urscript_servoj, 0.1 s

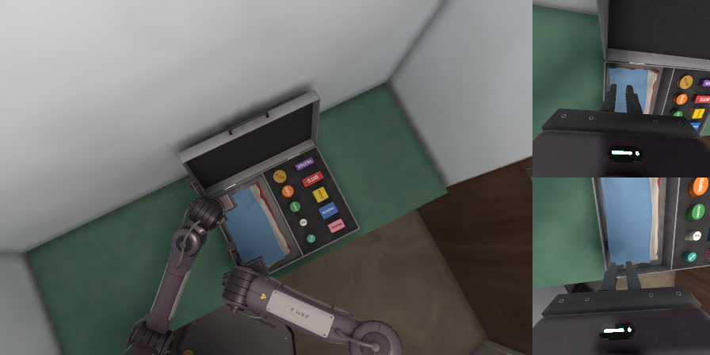R joints 84 -1 -106 93 -72 -20 133, 398 89 933, 22 5 -97, 76 -64 14, 17. L joints 7 1 2 103 -14 -97 62, 519 235 932, 21 4 -98, 76 -64 14, 17. Torso joints 830. Base. Camera 450 61 2110, 16 7 -98, 40 -91 0
servoj([1.4628, -0.0241, -1.8577, 1.6206, -1.2559, -0.3502, 2.3214]) # right
rq_move(216) # right
servoj([0.1243, 0.0102, 0.0409, 1.7930, -0.2372, -1.7009, 1.0766]) # left
rq_move(216) # left
set_torso([0.830])
set_base([0.000, 0.000, 0.0000])

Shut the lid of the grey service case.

servoj([1.5674, -0.0327, -1.8611, 1.6733, -1.2639, -0.2603, 2.3862]) # right
servoj([0.1591, -0.0083, 0.0539, 1.8402, -0.2393, -1.7855, 1.0606]) # left
set_torso([0.822])
set_base([0.000, 0.000, 0.0001])
